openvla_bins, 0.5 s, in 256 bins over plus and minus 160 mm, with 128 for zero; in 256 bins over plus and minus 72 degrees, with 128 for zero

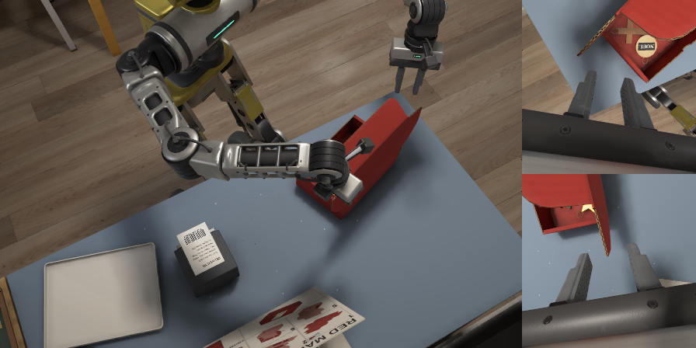R 166 37 1101, 23 30 93, 74 56 -36, 44. L 352 -208 1230, 0 68 74, -99 -12 11, 31. Base. Camera 1235, -4 -47 -88

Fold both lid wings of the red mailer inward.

128 128 128 128 128 128 103 142 135 121 129 141 150 101 128 128 128
